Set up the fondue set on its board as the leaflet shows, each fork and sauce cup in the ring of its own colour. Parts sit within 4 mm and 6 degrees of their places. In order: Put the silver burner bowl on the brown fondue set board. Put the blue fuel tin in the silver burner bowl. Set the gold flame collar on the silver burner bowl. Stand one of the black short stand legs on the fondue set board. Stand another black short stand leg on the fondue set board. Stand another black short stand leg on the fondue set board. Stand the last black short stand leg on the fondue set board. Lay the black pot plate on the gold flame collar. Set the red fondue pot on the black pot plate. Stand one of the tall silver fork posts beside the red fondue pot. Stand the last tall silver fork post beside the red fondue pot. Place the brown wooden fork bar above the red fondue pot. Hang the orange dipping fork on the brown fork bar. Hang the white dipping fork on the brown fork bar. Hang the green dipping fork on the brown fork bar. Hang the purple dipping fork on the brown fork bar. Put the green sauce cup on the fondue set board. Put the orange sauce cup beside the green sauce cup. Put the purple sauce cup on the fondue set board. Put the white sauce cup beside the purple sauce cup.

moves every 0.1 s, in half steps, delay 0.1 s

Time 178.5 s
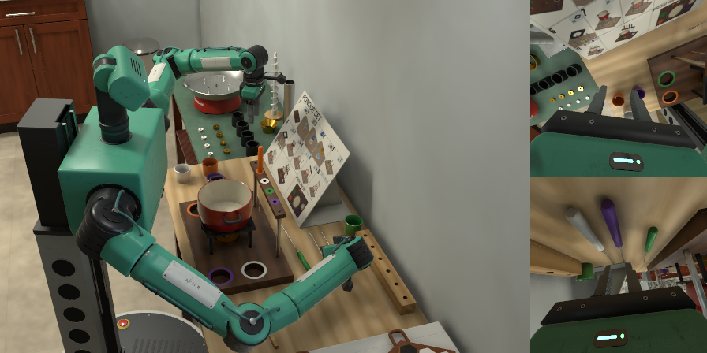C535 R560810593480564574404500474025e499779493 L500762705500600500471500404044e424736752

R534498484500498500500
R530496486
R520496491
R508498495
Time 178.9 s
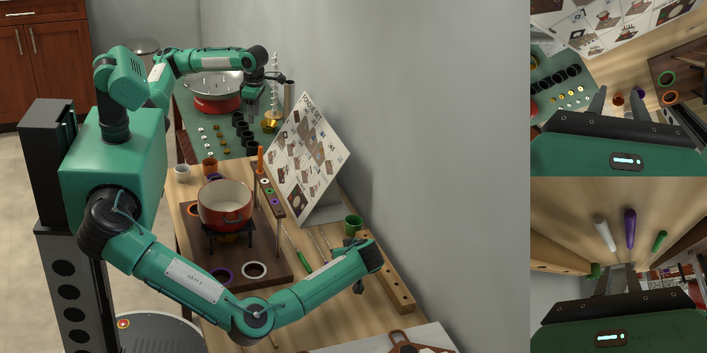C535 R567810590479564574404500473025e501777497 L500762705500600500471500404044e424736752

hold
hold
R498508503499500497500
R497518508499498497500
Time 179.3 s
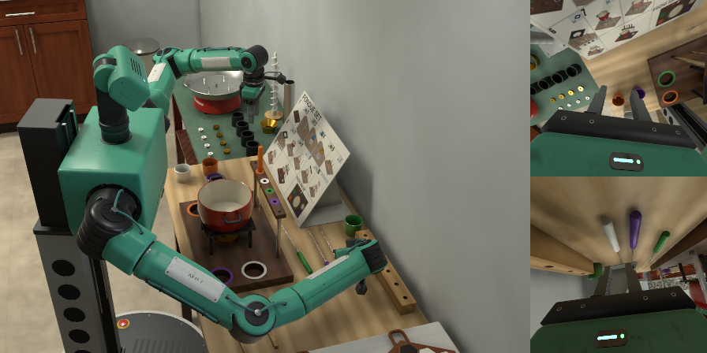C535 R568810589479564574404500473025e502776497 L500762705500600500471500404044e424736752

R496534510
R496546510
R498542506
R499530502
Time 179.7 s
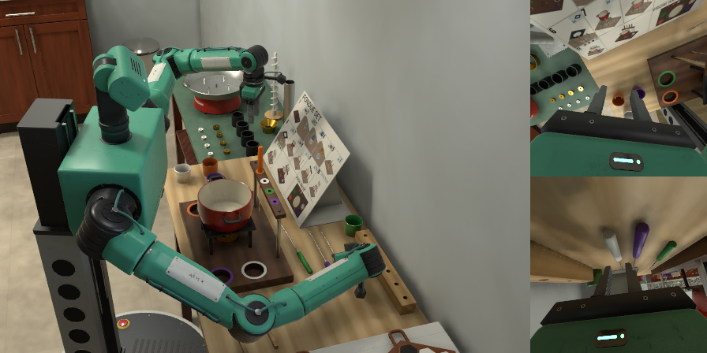C535 R568817592479565573404501472025e501779500 L500762705500600500471500404044e424736752

R498518499
R497510498
hold
hold
